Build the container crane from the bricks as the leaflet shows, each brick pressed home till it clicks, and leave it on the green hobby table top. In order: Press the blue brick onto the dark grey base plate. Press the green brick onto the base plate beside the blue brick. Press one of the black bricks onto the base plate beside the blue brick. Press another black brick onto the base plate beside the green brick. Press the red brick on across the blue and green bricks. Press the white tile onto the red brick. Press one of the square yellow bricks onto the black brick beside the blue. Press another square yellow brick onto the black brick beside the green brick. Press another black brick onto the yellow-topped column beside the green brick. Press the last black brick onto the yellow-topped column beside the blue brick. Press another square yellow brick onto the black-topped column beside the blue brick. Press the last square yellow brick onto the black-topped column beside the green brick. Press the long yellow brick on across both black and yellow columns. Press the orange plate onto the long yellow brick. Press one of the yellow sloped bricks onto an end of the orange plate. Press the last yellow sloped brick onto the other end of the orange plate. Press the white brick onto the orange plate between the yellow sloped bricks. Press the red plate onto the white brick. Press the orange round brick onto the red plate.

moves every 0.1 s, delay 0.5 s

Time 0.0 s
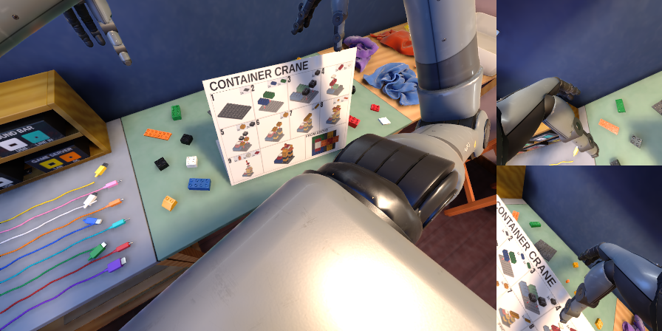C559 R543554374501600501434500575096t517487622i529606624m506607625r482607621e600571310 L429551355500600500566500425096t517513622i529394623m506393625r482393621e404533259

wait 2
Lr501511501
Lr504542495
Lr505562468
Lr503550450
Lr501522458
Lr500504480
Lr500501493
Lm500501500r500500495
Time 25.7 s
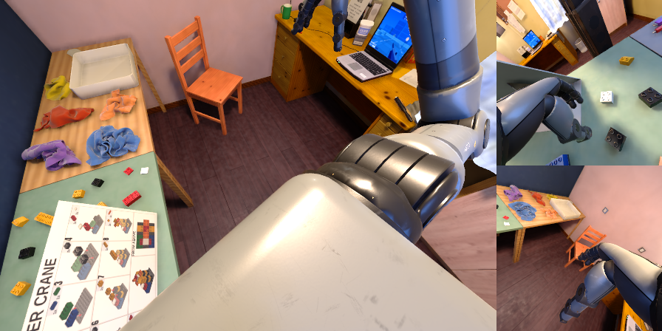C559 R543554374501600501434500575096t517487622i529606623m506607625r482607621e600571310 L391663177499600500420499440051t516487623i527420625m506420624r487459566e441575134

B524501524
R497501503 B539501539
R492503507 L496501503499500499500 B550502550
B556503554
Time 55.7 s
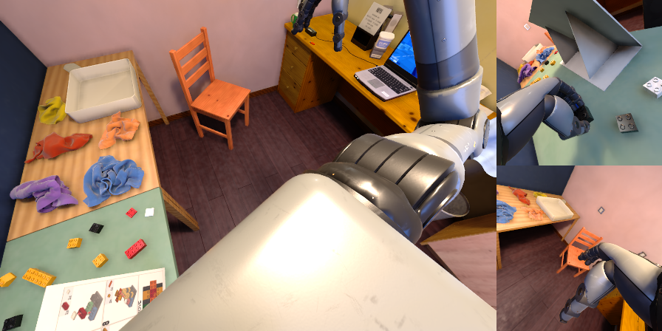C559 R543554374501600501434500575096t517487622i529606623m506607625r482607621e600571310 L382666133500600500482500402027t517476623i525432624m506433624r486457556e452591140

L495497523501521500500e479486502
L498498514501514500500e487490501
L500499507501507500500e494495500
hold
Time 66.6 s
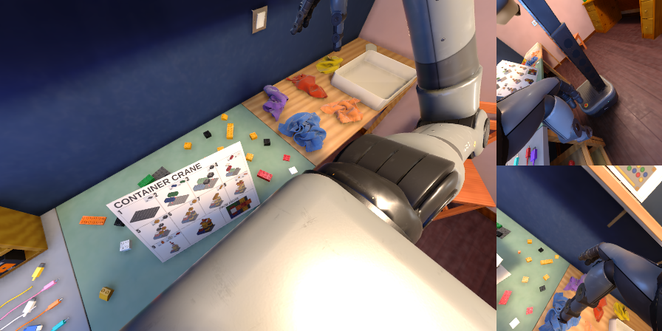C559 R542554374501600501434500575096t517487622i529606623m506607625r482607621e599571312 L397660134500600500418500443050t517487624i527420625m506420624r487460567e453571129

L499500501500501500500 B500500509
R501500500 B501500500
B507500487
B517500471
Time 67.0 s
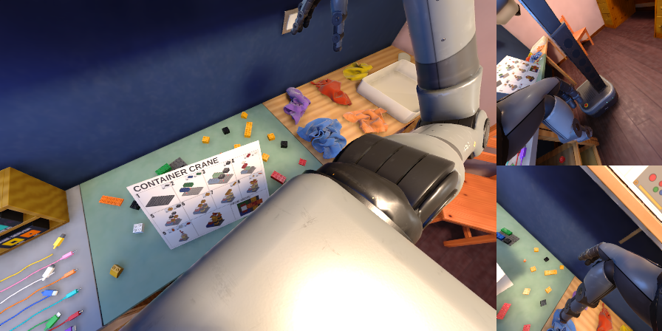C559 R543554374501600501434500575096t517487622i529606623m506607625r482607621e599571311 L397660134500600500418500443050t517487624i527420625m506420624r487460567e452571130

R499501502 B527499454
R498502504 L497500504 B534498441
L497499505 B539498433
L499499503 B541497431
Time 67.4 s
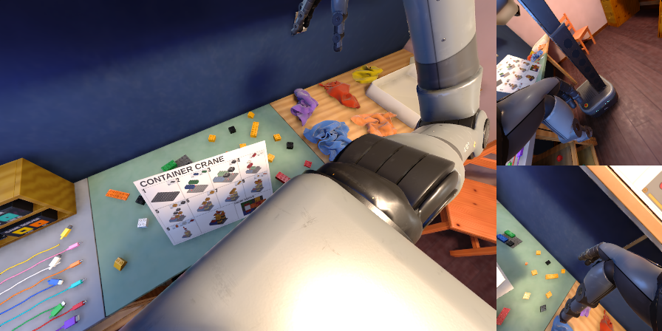C559 R543554374501600501434500575096t517487622i529606623m506607625r482607621e600571310 L396660134500600500417500444050t517487624i527420625m506420624r487460567e450571132

B541497432
B539497436
B534498446
B526499458
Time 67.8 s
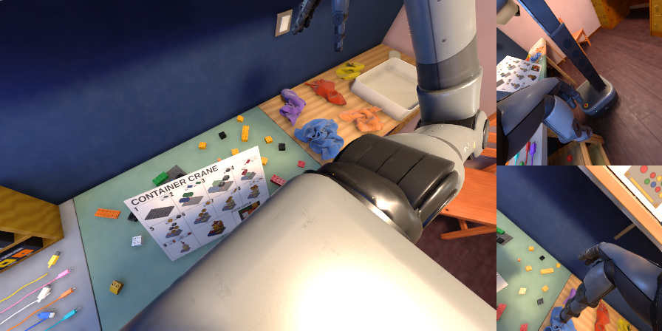C559 R543554374501600501434500575096t517487622i529606623m506607625r482607621e601571309 L396660134500600500417500444050t517487624i527420625m506420624r487460567e447571134

L501500498 B517499473
R502498497 B508500488
R501498497 L503500496
hold
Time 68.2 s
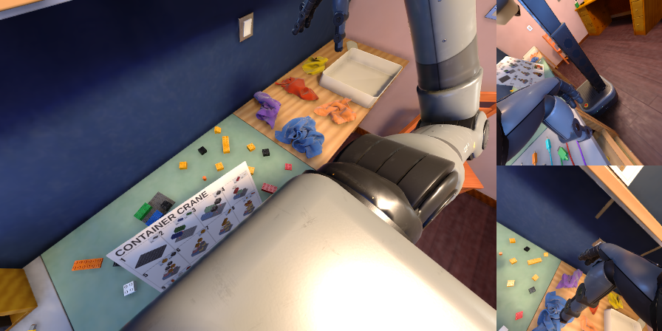C559 R543554374501600500434500575096t517487622i529606623m506607625r482607621e601571309 L396660134500600500417500444050t517487624i527420625m506420624r487460567e448571133

hold
hold
hold
hold
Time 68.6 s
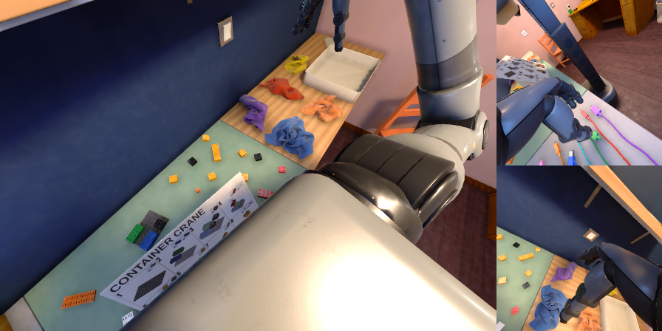C559 R543554374501600500434500575096t517487622i529606623m506607625r482607621e600571309 L396660134500600499417500444050t517487624i527420625m506420624r487460567e451571130

hold
hold
hold
hold
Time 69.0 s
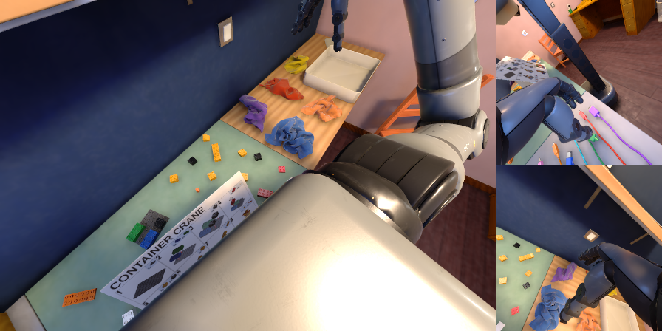C559 R543554374501600501434500575096t517487622i529606623m506607625r482607621e600571310 L396660134500600500417500444050t517487624i527420625m506420624r487460567e451571130

Rr500499500
Rr502482501
Rr504452490
Rr505439462
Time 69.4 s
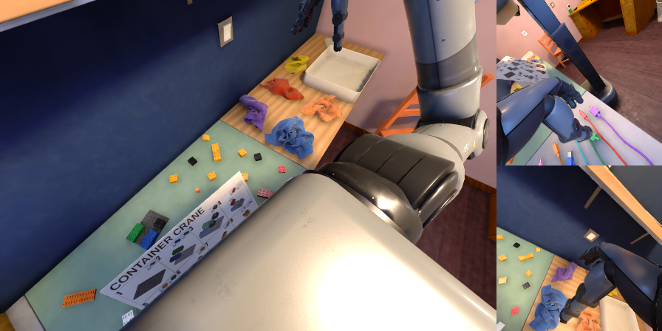C559 R543554374501600501434500575096t517487622i529606623m506607625r482607621e600571310 L396660134500600500417500444050t517487624i527420625m506420624r487460567e451571131

Rr503458451
Rr501484464
Rr500497481
Rr500500492
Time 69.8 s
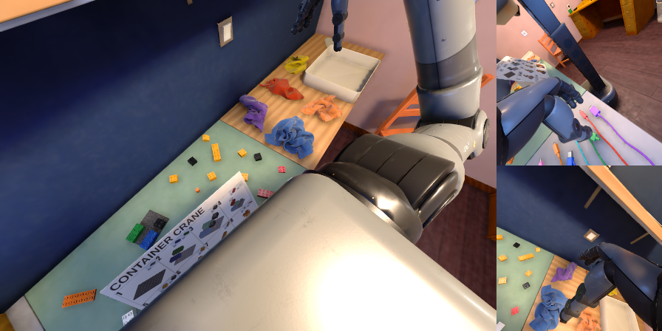C559 R543554374501600501434500575096t517487622i529606623m506607625r483594622e600571310 L396660134500600500417500444050t517487624i527420625m506420624r487460567e451571130

R499501500t500502501i500498501m500498500r500500495
R493506501t500507502i499493501m500492500
R486513502t500511502i499489501m500488500
R478521504t500510501i499488500m500488500
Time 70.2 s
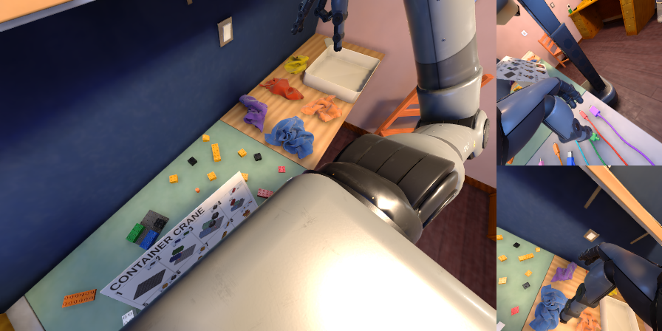C559 R543554374501600501434500575096t517487622i529606623m506607625r487541573e600571310 L396660134500600500417500444050t517487624i527420625m506420624r487460567e451571130

R471528507t500512500i499489500m500488500
R465534508t500510500i499488500m500488500
R462537509t500510500i500495500m500495500
R460538509t500504500i500496500m500495500
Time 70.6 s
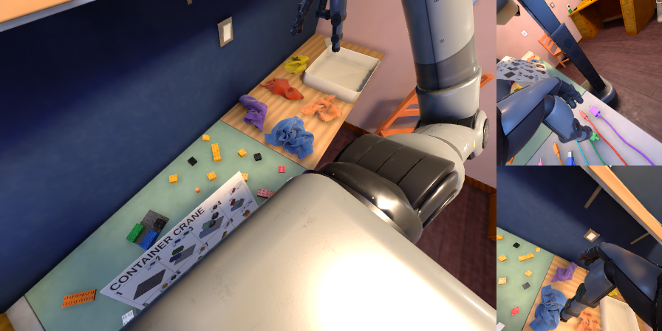C559 R541556374501600501434500575093t517491623i528600625m506602625r487540567e600571310 L396660134500600500417500444050t517487624i527420625m506420624r487460567e451571131

R460538509500500501500t500503500i500498500
R460538509t500500499i500499500m500499500
R460539508t500509499i500495499m500495499r500500498e493485516
R460539506500499501500t500501500i500499500m500499500r500500501
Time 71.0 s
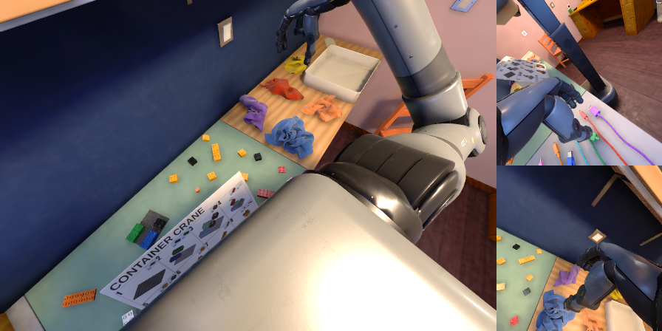C559 R528569377501600500434501575063t517506624i527585625m506586625r487540567e599571311 L396660134500600500417500444050t517487624i527420625m506420624r487460567e451571130

R461539504r500500501
R461539503500498501500r500500501
R461540501t500499500i500501500e479503522
R461540499500499501500e475519520
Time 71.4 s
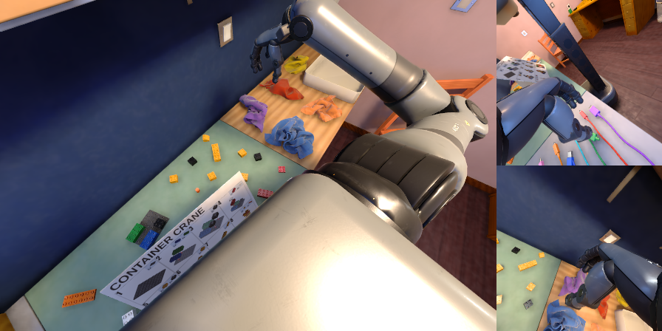C559 R510585381501600500434501575057t517510624i527583625m506583625r487540566e597566317 L396660134500600500417500444050t517487624i527420625m506420624r487460567e451571130

R461539497500498501500e472532516
R461539495e470537512
R460540493501498501500e468537509
R460540491501498501500
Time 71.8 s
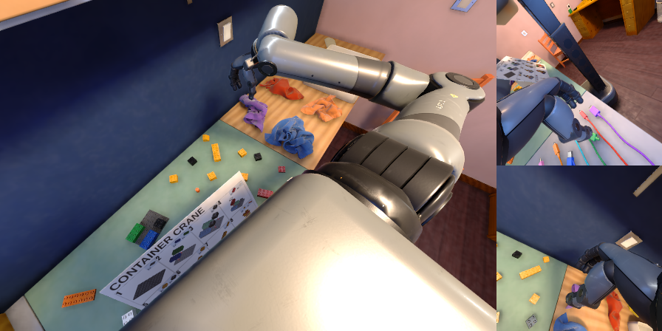C559 R493601383502600500432501574055t517511624i527582625m506582625r487540567e590562326 L396660134500600500417500444050t517487624i527420625m506420624r487460567e451571130

R461540489500498501500
R462540487500498501500
R463540486
R464539486501498501500
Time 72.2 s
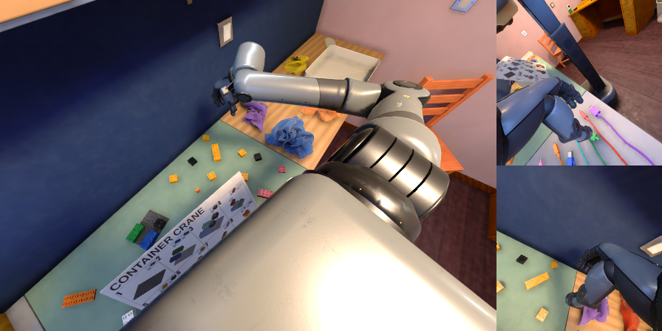C559 R477619382501600500431501572055t517511624i527583625m506582625r487540567e577577332 L396660134500600500417500444050t517487624i527420625m506420624r487460567e451571130

R464539486
R464540486500498501500
R464540486
R467538487500498500500
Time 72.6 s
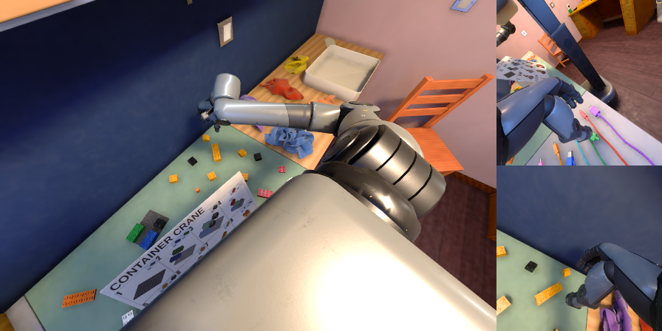C559 R460636377501600500428501570055t517511624i527583625m506582625r487540567e563590332 L396660134500600500417500444050t517487624i527420625m506420624r487460567e451571130

R472534488
R481529492500499501500e479508493
R490524496500499501500
R496519499
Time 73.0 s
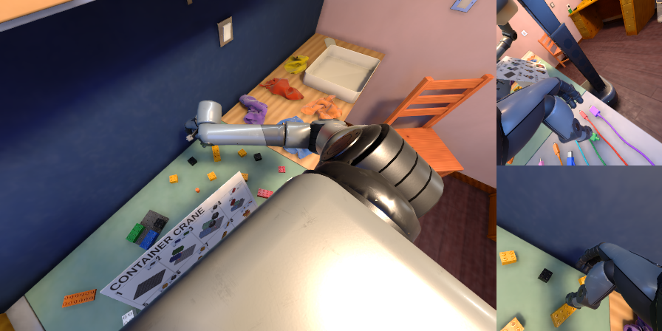C559 R444653371500600500426500568055t517511624i527583625m506582625r487540567e548600329 L396660134500600500417500444050t517487624i527420625m506420624r487460567e451571130

R499514499
R500509500
R500505500
R500502500
